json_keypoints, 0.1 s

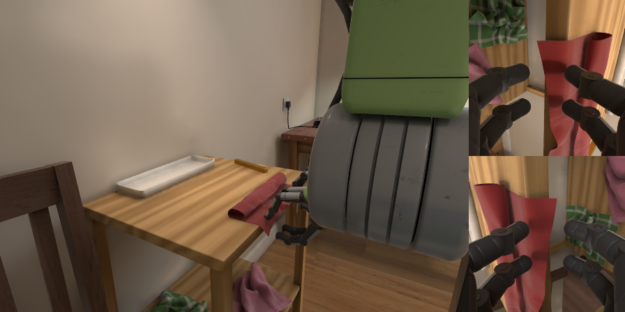R 285 -93 -3, 82 1 -57, -57 0 -82, 30, tips 18 -23 146, 18 23 146, -18 23 147, -18 -23 147. L 283 67 -3, 82 1 -58, 58 0 82, 30, tips 18 23 146, 18 -23 147, -18 -23 147, -18 23 147. Base. Camera 78 572 298, 51 -81 -27, -85 -53 -1
{"right": {"points": [186.6, -93.9, 66.2, 299.3, -93.0, 17.9, 270.7, -93.2, -23.0], "thumb": [18.2, -22.7, 146.2], "index": [18.4, 23.2, 146.4], "middle": [-18.4, 23.4, 146.6], "ring": [-18.4, -22.7, 147.1]}, "left": {"points": [185.1, 65.6, 65.8, 297.6, 66.9, 17.1, 269.0, 66.8, -23.6], "thumb": [18.4, 22.6, 146.2], "index": [18.4, -23.2, 146.5], "middle": [-18.4, -23.1, 146.7], "ring": [-18.4, 23.2, 146.8]}, "base": [0.0, 0.0, 0.000]}

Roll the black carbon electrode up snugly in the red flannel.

{"right": {"points": [203.2, -94.0, 65.9, 315.9, -92.9, 17.6, 287.2, -93.0, -23.4], "thumb": [18.2, -22.7, 146.5], "index": [18.4, 23.0, 146.3], "middle": [-18.4, 23.5, 146.6], "ring": [-18.4, -22.7, 147.2]}, "left": {"points": [201.7, 66.2, 65.8, 314.1, 67.2, 17.1, 285.6, 67.1, -23.5], "thumb": [18.4, 23.0, 147.1], "index": [18.4, -23.0, 146.9], "middle": [-18.4, -23.6, 146.5], "ring": [-18.4, 23.0, 147.1]}, "base": [-0.2, 0.0, 0.000]}
